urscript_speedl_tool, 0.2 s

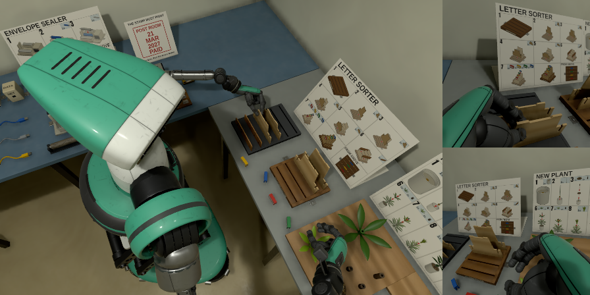R 264 840 185, -28 70 65, 92 1 40, 19, tips 15 30 124, 23 64 125, 6 64 125, -10 40 66, -21 40 60. L 145 965 709, 32 70 -64, -92 6 -40, 1, tips 15 -38 125, 24 -53 126, 7 -54 126, -10 -41 66, -21 -39 59. Base. Camera 1058, -1 87 49, 100 2 0

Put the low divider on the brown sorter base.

speedl(in_tool([0.000, 0.000, 0.000, 0.00, 0.00, 0.00]), a=5) # right
rq_move(207) # right
set_thumb([0.000, 0.000, 0.000]) # right
set_index([0.000, 0.000, 0.000]) # right
set_middle([0.000, 0.000, 0.000]) # right
set_ring([0.000, 0.000, 0.000]) # right
set_little([0.000, 0.000, 0.000]) # right
speedl(in_tool([0.003, 0.000, -0.003, 0.00, 0.00, 0.00]), a=5) # left
rq_move(255) # left
set_thumb([0.009, -0.063, -0.028]) # left
set_index([-0.006, 0.029, -0.015]) # left
set_middle([-0.002, 0.029, -0.015]) # left
set_ring([0.000, -0.001, -0.008]) # left
set_little([0.002, 0.000, -0.008]) # left
set_base([0.000, 0.000, 0.00])
